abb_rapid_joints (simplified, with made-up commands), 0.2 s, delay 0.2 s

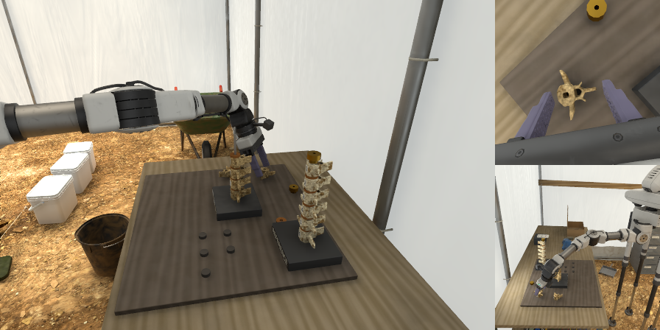R joints 29 92 -108 48 -100 76 87, 959 -154 51, 17 -36 -92, -90 -43 0, 67. Torso joints 679. Base. Camera 293 -732 502, 64 62 -45, 70 -72 0
MoveAbsJ [28.7,92.1,-108.1,47.5,-100.3,75.9,87.2], v10, fine, tool0;
g_MoveTo 66.9;
Set_torso [678.5];
Set_base [0.0,0.0,0.0];

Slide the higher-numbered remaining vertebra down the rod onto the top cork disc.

MoveAbsJ [28.0,90.5,-108.7,46.0,-100.9,74.5,87.1], v40, fine, tool0;
Set_base [0.1,0.1,0.0];
